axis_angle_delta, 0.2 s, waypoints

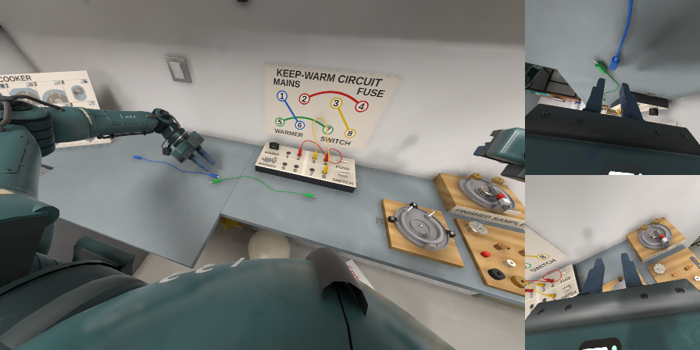R 513 -343 1175, 78 -21 -59, -26 -97 -1, 30. L 487 354 962, 1 -66 -75, 100 2 -1, 26. Base. Head 18 47. Camera 105 24 1409, 65 21 -73, 31 -95 0

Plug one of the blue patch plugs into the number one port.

right position: 0.0 0.0 0.0
left position: -0.3 -0.2 -2.4; rotation: -0.10 -0.18 0.98 0.2; gripper: 2.4
head: -0.1 -0.1
